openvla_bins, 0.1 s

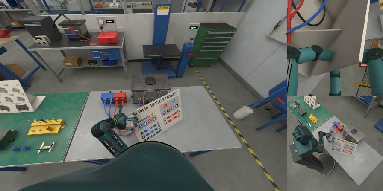R -41 168 635, 85 12 52, 47 27 -84, 0, tips 0 -12 137, 6 3 135, -6 3 136. Base. Camera 800, 0 -63 -78

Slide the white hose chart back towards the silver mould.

129 129 127 128 128 126 17 128 128 128 128 128 128 128 128 128 128 128 128
